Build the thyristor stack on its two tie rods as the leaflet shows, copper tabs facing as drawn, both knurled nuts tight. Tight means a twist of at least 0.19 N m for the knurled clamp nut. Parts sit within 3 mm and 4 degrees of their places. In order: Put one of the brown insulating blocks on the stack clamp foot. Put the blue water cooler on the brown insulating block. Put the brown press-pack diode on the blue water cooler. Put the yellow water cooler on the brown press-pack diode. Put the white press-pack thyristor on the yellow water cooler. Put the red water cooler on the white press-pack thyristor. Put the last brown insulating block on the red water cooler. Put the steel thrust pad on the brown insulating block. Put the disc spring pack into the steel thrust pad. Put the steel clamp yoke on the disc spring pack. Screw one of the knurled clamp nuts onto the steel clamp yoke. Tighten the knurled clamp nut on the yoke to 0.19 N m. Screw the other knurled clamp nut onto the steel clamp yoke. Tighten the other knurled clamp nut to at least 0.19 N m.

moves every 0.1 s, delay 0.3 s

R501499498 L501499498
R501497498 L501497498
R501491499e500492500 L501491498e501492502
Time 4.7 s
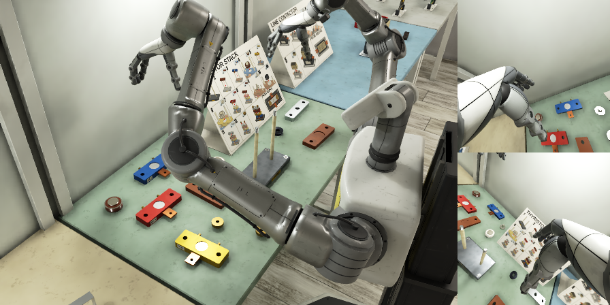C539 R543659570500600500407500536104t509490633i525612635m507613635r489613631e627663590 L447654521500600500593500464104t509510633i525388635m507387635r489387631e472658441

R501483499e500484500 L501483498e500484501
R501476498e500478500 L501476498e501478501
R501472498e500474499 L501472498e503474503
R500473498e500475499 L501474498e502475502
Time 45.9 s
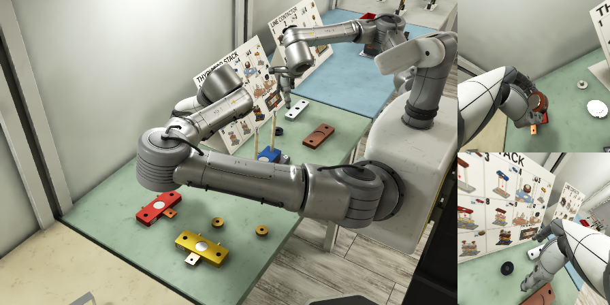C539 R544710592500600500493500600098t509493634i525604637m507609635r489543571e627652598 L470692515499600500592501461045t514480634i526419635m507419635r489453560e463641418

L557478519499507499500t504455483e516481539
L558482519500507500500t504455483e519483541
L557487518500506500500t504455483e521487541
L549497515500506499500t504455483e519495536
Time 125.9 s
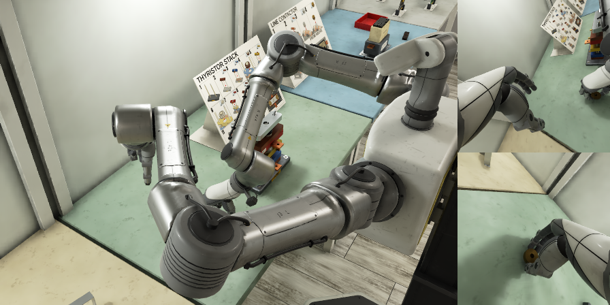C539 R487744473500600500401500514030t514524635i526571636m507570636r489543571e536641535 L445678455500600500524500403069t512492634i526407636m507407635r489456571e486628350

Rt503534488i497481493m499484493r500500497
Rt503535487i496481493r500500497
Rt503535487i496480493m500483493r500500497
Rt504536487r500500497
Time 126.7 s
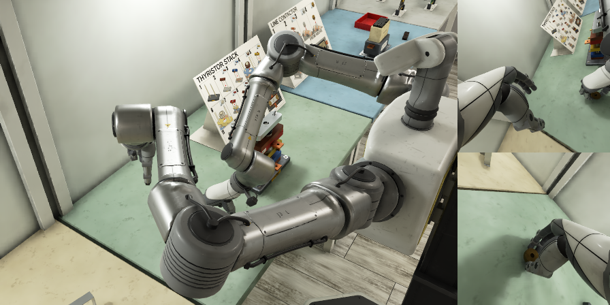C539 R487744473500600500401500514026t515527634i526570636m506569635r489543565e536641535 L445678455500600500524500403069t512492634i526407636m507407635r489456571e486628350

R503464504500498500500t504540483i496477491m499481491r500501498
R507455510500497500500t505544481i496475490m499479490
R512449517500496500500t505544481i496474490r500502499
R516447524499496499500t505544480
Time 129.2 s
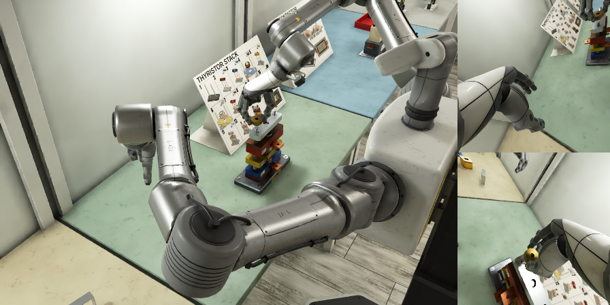C539 R515686521500600500400500497026t515528634i527569636m505569635r489547560e599607580 L445678455500600500524500403069t512492634i526407636m507407635r489456571e486628350

R502507501t502544480
R502509500t502544481
R502508500t502544481
R501504500t502543481
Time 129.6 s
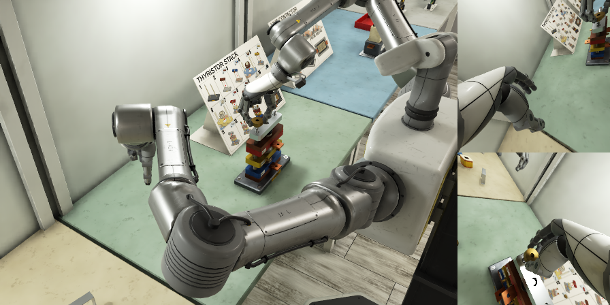C539 R516688522500600500400500497026t515528634i527569636m505569635r489547560e599607581 L445678455500600500524500403069t512492634i526407636m507407635r489456571e486628350

Rt502544480
Rt502544481
Rt502544481
Rt502544481
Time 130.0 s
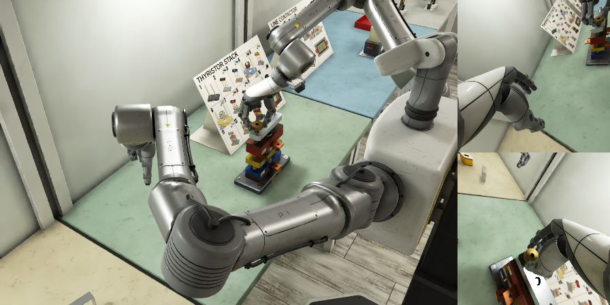C539 R516691522501600500400501497026t515528634i527569636m505569635r489547560e598609581 L445678455500600500524500403069t512492634i526407636m507407635r489456571e486628350

R502502500500501501500t502544480
R502504500500504501500t501544480
R501503500500508500500t501544480
R502501500500513500500t501544481e490493492
R502501500500524500500t501544480
R501501500500535499500t501543480
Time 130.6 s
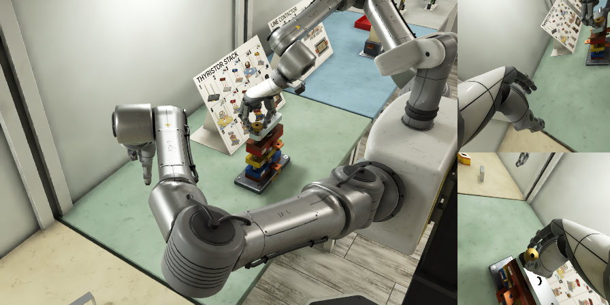C539 R516692522500600500400500499026t515528634i527569636m505569635r489547560e597609581 L445678455500600500524500403069t512492634i526407636m507407635r489456571e486628350

R501501500500543499500t501543480e462484470
R502501500501549500500t501544480
R501501499501551500500t501544480
R501501499501551499500t501544480e458496463
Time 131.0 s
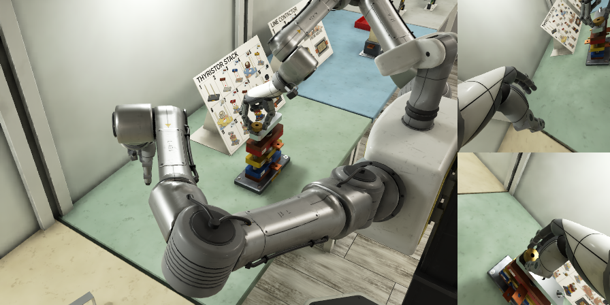C539 R516692522500600499406500534026t515527634i527569636m505569635r489547560e590605575 L445678455500600500524500403069t512492634i526407636m507407635r489456571e486628350

R501500500501551499500t501543481m501479490
R501500499501551499500t501544481
R501501499500551500500t500544480i495474489e471510478
R501501499500551500500t500544480
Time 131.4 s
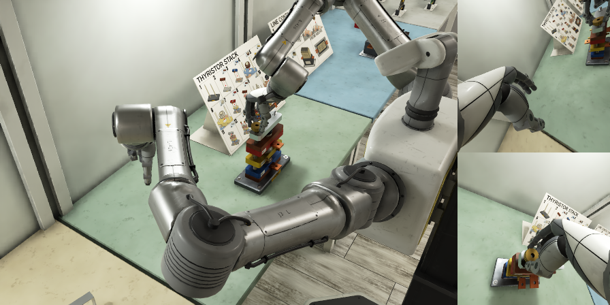C539 R516692522499600499454501589025t515527634i527569636m505569635r489547560e573600560 L445678455500600500524500403069t512492634i526407636m507407635r489456571e486628350

R500500499500552499500t500544480m499479490
R500500500500551499500t500543480
R500501500500551500500t500543480e489516501
R500501500500551501500t500543480
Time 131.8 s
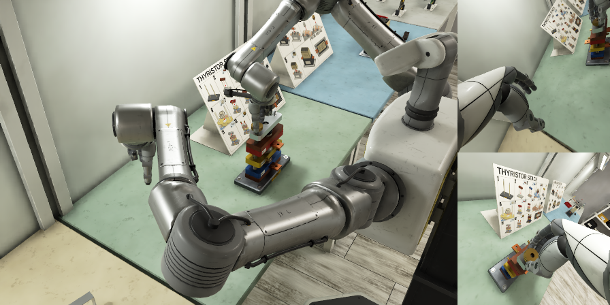C539 R516692522499600500529500596026t515528634i527569636m507570635r489547560e562603551 L445678456500600500524500403069t512492634i526407636m507407635r489456571e486628350

R500500500499551501500t500543480
R500500500499551501500t500543481e503514516
R500500500499552500500t500543481
R500500501499552500500t500543481
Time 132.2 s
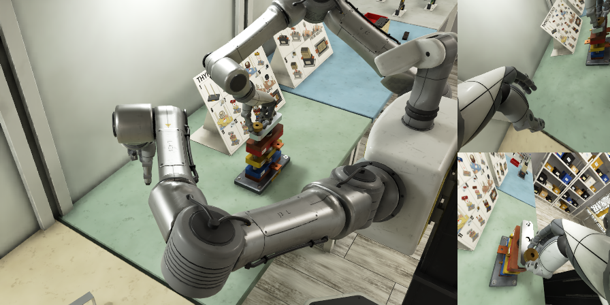C539 R516692522500600501588499548026t515528634i526570636m507570635r489547560e557609551 L445678455500600500524500403069t512492634i526407636m507407635r489456571e486628350

R500500501499551501500t500543481e519506525
R500500501499551501500t500543481
R500500501499552501500t500543481
R500500501499552501500t500543481e534495525
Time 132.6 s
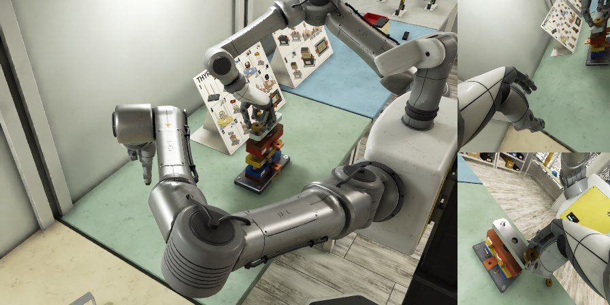C539 R516692522501600501596499473026t515528634i526570636m507570635r489547560e561614560 L445678455500600500524500403069t512492634i526407636m507407635r489456571e486628350

R501500501500552501500t500543481
R501500501500551501500t500543481
R501500502499551501500t500543480
R501500502499550502500t500543480
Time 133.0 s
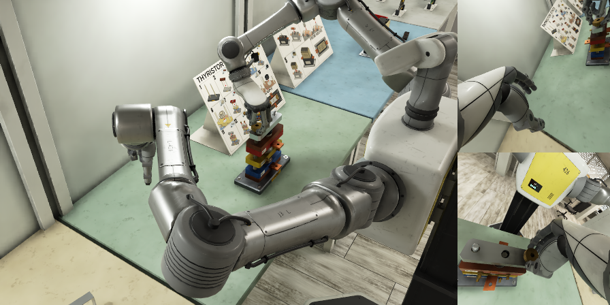C539 R516692521501600501550500413026t515528634i526570636m507570635r489547560e574613570 L445678455500600500524500403069t512492634i526407636m507407635r489456571e486628350

R501500501500541502500t500543480
R502499501500530501500t500543481
R501499501499517500500t500543481
Rt500543481
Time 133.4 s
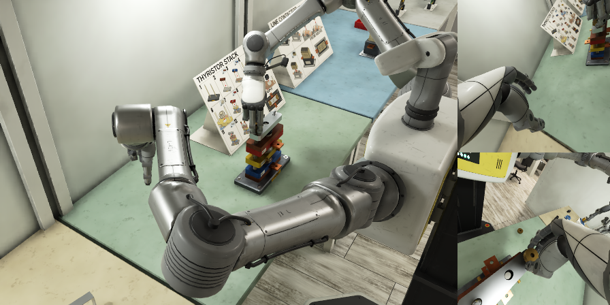C539 R516693521501600500476501403026t515527634i526570636m507569635r489547560e590607577 L445678455500600500524500403069t512492634i526407636m507407635r489456571e486628350

R502500501500501501500t500544481
R502500501t500543481
Rt500543481
Rt499534488i496480493m499484493
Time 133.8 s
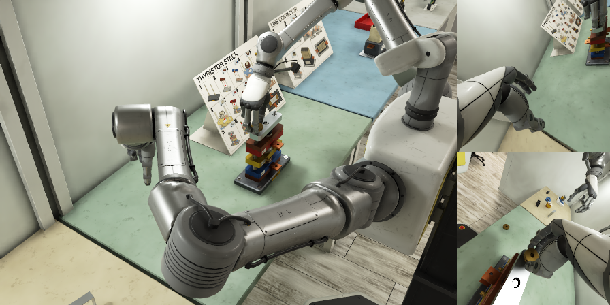C539 R516693521501600499450500413026t515527634i526569636m507569635r489547560e596603577 L445678455500600500524500403069t512492634i526407636m507407635r489456571e486628350

R502500501500498500500t499512497i499493498m500494498
R502500501501496500500t500499500i500501500m501500500e495500498
R502500501501496500500m501501500e495500497
R502500500500493500500t500499500e494504500
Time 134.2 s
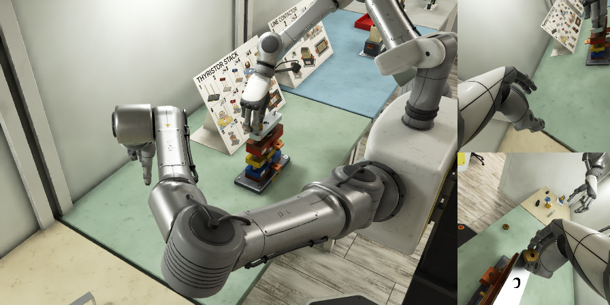C539 R516693521500600499450500413026t515527634i526570636m506570635r489547560e596603577 L445678455500600500524500403069t512492634i526407636m507407635r489456571e486628350

R502500500500481500500i499500500m500500499
R502500500500469500500t500498500i500502500m500502500
R501500501500459500500t499495499i500507499m500506499r500499503
R501500500500452499500t499493500i499510499m499509500r500499506
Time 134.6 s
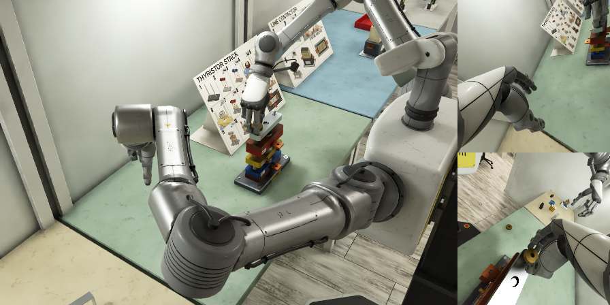C539 R516693521500600500460500408031t514525634i527572636m507572636r489547560e595604576 L445678455500600500524500403069t512492634i526407636m507407635r489456571e486628350

R501500500500449499500t499496500i499507499e456514483
R501499499501449499500t500500501i499503500m500503500r500499506
R501499499501449500500r500498505
R501500499501450500500i500499500r500498504
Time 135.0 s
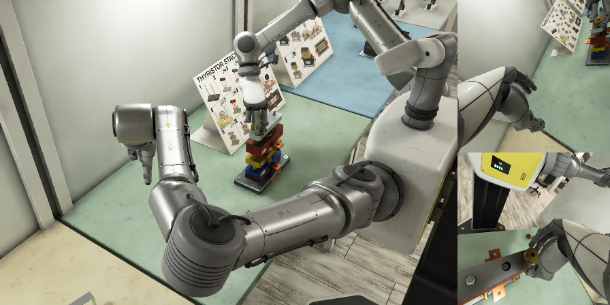C539 R516693522500600500524500403044t514520634i526580635m507579635r489546564e583611575 L445678456500600500524500403069t512492634i526407636m507407635r489456571e486628350

R502500500501450499500t500501500m500499500r500499503e467503471
R502499500501449499500
R501499499502449500500
R501499499502450500500e483493474
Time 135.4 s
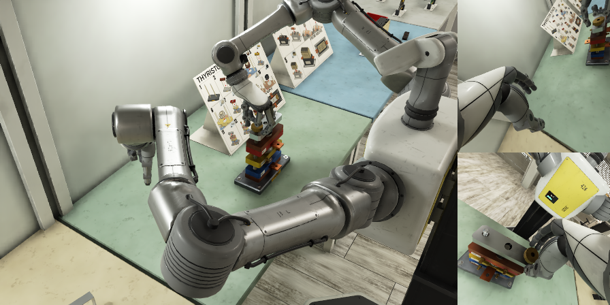C539 R516693522499600499585500447044t514521634i525581635m507581635r489544570e567615566 L445678455500600500524500403069t512492634i526407636m507407635r489456571e486628350

R502499500501449500500
R502499500501449500500
R501499500501449501500e499485486
R501499500501449501500
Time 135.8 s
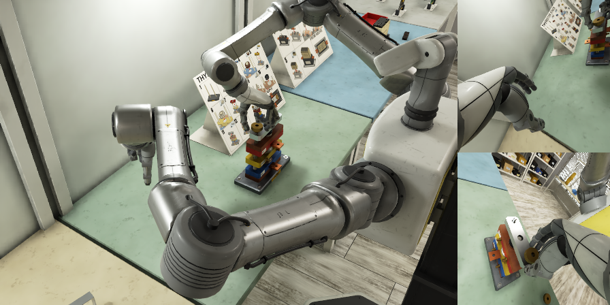C539 R516693522500600499598500521043t514521634i526580635m507580635r489544571e558613556 L445678455500600500524500403069t512492634i526407636m507407635r489456571e486628350

R502498499501449501500
R501498500501449501500
R501499500501449501500e517486507
R502499500501449501500
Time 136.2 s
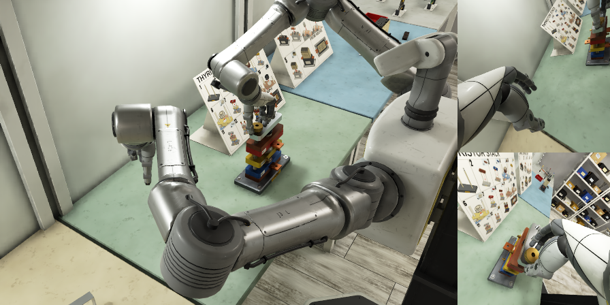C539 R516693522500600499555501584043t514521634i526580635m507580635r489544571e558607551 L445678455500600500524500403069t512492634i526407636m507407635r489456571e486628350

R502498500500449501500
R502498500500449500500
R502499500500449500500e534501531
R502499500499449501500
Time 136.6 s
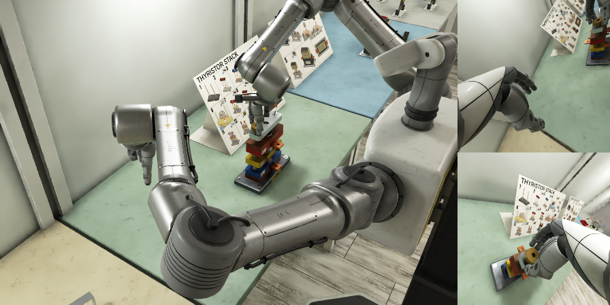C539 R516693522500600500481500598043t514521634i526580635m507580635r489544571e566601554 L445678455500600500524500403069t512492634i526407636m507407635r489456571e486628350

R502499499499449501500e543512538
R502499500499450501500
R502499500499459501500
R502499500498471501500e524514519
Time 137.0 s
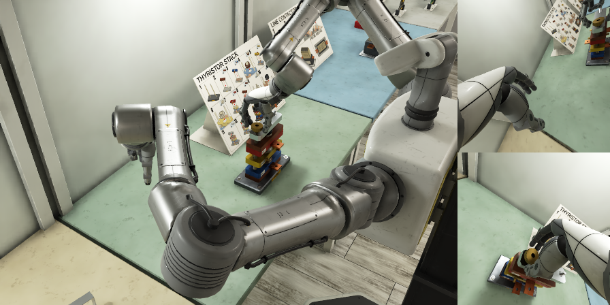C539 R516693522501600501418501557043t514521634i526580635m507580635r489544571e580602568 L445678455500600500524500403069t512492634i526407636m507407635r489456571e486628350

R501499500498485501500
R501499500498495501500
R502499499
hold
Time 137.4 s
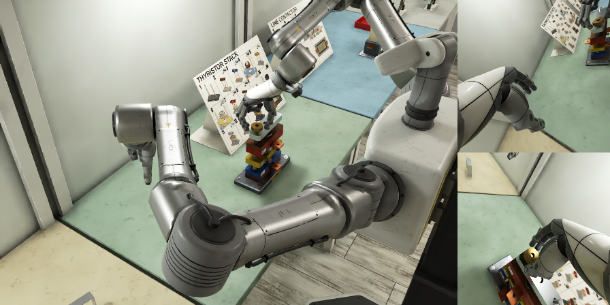C539 R516693522501600501400500506043t514521634i526580635m507580635r489544571e594608579 L445678456500600500524500403069t512492634i526407636m507407635r489456571e486628350

hold
hold
R501499500500502500500t501504500i500497500m500497500
R502499500500503500500t501505500i500496500m500495500
R502499500500504500500t501505500i500496500
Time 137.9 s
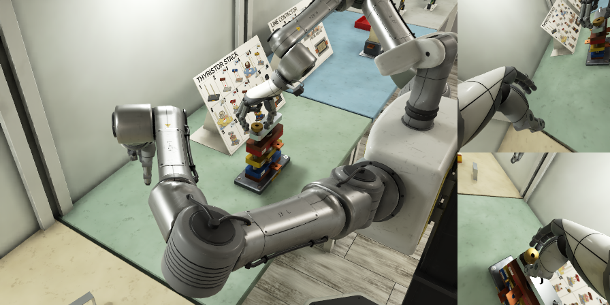C539 R516693522500600500400500504043t514521634i526580635m507580635r489544571e596609580 L445678455500600500524500403069t512492634i526407636m507407635r489456571e486628350

R501499500500504500500t501504500i500496500m500495500
R501499500500504500500t500499500i500496500m500495500
R501499500500504500500i500496500m500495500
R501500500500507500500i500496500m500499500
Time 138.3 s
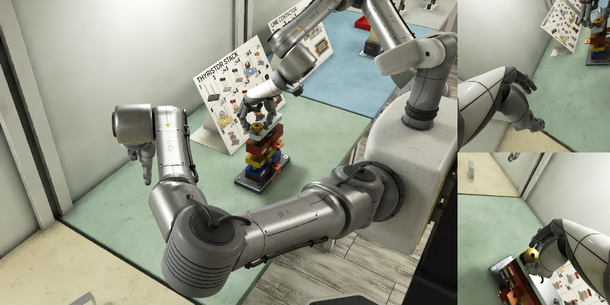C539 R516693522500600500400500508035t514525634i525577635m507576635r489544571e596608580 L445678455500600500524500403069t512492634i526407636m507407635r489456571e486628350

R502500500500514500500i500496501m500501500
R502499499500526500500t500501500i500496501
R502499499501538500500t501510498i499497499m500494498r500500499e466485473
R502500500501547500500t503527493i498489496m499486495r500500497
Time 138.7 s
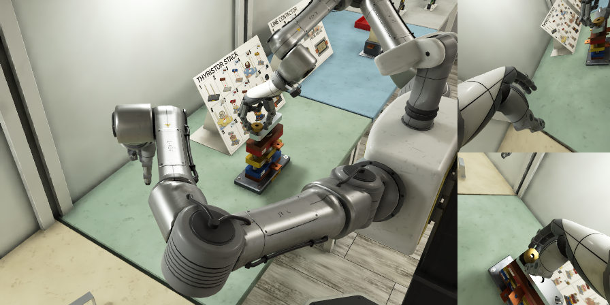C539 R516693522500600499401500516033t514524634i526572635m507572636r489544571e594607579 L445678455500600500524500403069t512492634i526407636m507407635r489456571e486628350

R502500500501552500500t505541484i497481492m499479491e456489461
R502499500501553499500t505543481i497478491m499478490r500500497
R502499500501554499500t505543480i497477491m499476489r500500497
R502499500501555500500t505542481r500500497e465506471
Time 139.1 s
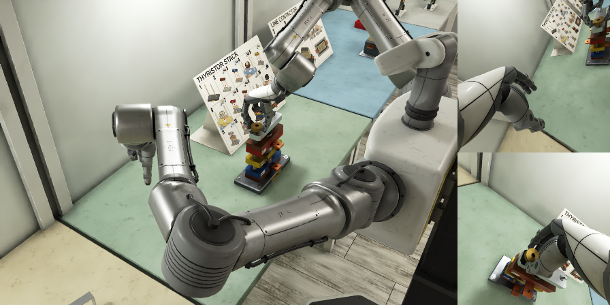C539 R516693522500600499423501564028t515527634i526571636m507572635r489544570e581602569 L445678455500600500524500403069t512492634i526407636m507407635r489456571e486628350

R502499500501555500500t505542481r500500497
R502499500500554499500t505542481r500501497
R502499500500553499500t504542481r500501497e481515491
R502499500500553500500t504542481r500501497
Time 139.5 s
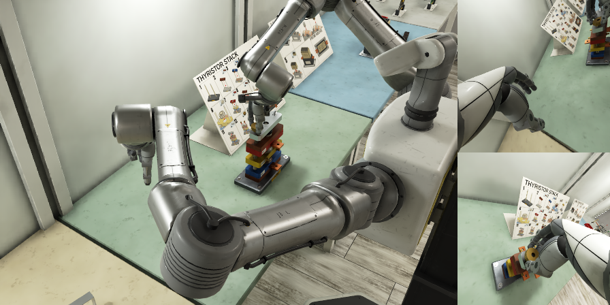C539 R516693522499600499495501600025t515529634i527570635m504571635r489544566e565602555 L445678455500600500524500403069t512492634i526407636m507407635r489456571e486628350

R502499500500553500500t504542481r500501497
R502499500500553500500t504542481e496517509
R502499499500553500500t504542480r500501499
R502499499499553500500t504542481r500501499
